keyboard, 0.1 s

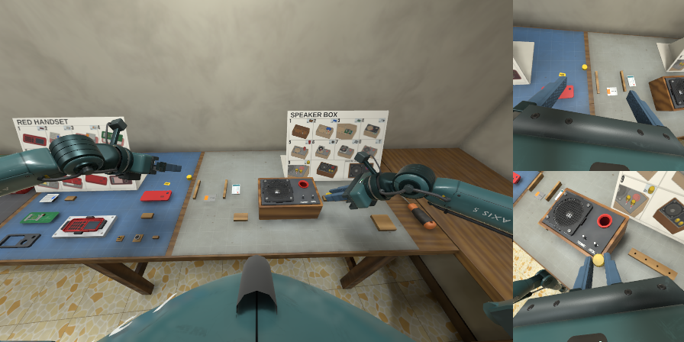R 240 427 346, -47 77 43, 69 1 73, 21. L -297 347 397, 19 71 67, 97 -3 -25, 110. Base. Head 0 43. Camera 565, 0 68 73, 100 0 0

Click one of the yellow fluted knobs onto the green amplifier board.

R> x21
